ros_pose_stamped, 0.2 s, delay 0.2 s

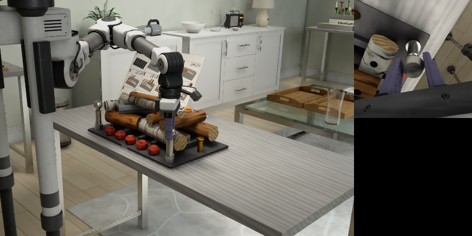R 519 -177 104, 1 0 -100, -78 -62 0, 33. Base. Camera -350 -1132 565, 65 69 -30, 73 -68 2
pose: {position: {x: 0.5192, y: -0.1771, z: 0.1041}, orientation: {x: 0.900, y: -0.435, z: 0.004, w: 0.001}}
gripper: {position: 0.0329}
base: {forward: 0.0000, left: 0.0000, turn_left: 0.000}

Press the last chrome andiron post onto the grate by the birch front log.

pose: {position: {x: 0.5185, y: -0.1766, z: 0.0954}, orientation: {x: 0.900, y: -0.436, z: -0.001, w: 0.001}}
gripper: {position: 0.0000}
base: {forward: -0.0002, left: 0.0001, turn_left: 0.000}
